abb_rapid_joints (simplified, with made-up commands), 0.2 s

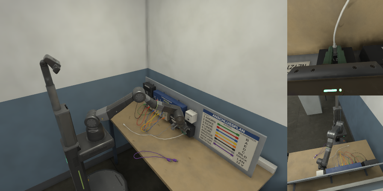R joints 30 70 41 13 51 -35, 716 -406 62, 35 -1 -94, 3 100 0, 11. Torso joints 545. Base. Camera -243 -1195 1053, 50 74 -45, 82 -57 -3
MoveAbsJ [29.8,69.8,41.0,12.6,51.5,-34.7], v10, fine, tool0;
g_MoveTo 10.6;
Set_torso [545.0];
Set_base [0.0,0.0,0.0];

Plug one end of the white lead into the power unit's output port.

MoveAbsJ [29.4,71.2,38.3,12.5,52.3,-33.9], v60, fine, tool0;
g_MoveTo 0.0;
Set_base [-0.1,0.0,0.0];
